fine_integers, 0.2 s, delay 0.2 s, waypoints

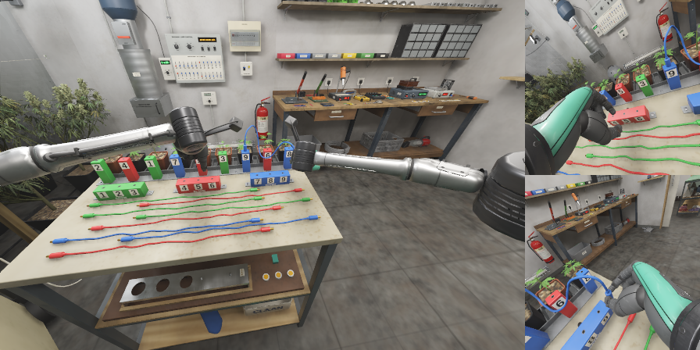R 701 -122 120, 65 34 -68, 47 -88 0, 2, tips 15 35 124, 16 59 125, 7 45 63, -10 43 56, -22 42 51. L 605 185 169, 25 6 -97, -85 -47 -25, 12, tips 15 -28 124, 16 -66 125, 6 -44 74, -10 -40 66, -21 -39 59. Base. Head 0 28. Camera 148 0 451, 81 0 -58, 0 -100 0
70088,-12163,12031,-26376,-6584,-11486,158,1507,3532,12362,1574,5896,12482,680,4485,6279,-1002,4344,5565,-2190,4175,5101,60545,18473,16909,-25332,15059,-2666,1236,1523,-2755,12405,1552,-6621,12525,644,-4362,7407,-967,-3981,6614,-2136,-3915,5946,0,0,0,-15,4918

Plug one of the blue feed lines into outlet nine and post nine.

71309,-11744,10710,-26370,-6583,-11496,0,1749,4626,12068,1759,4886,12162,676,4493,6281,-1015,4373,5543,-2152,4173,5101,57634,24149,15614,-22152,16665,2096,1178,1539,-2793,12404,1655,-6632,12557,636,-4296,7392,-968,-3983,6624,-2120,-3919,5972,-14,2,-1,-10,4917
